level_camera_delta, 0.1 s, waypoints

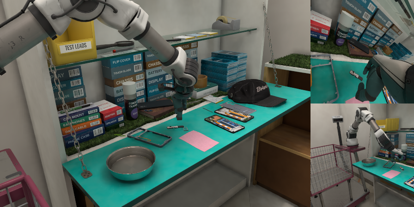R 64 423 921, 0 100 1, -6 -1 100, 16, tips 17 25 106, 17 69 107, 6 44 74, -10 40 66. Camera 489, -2 37 93, 100 5 0

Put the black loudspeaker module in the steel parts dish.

R501503506500500499501t500500500i500500500m500500499r500500500
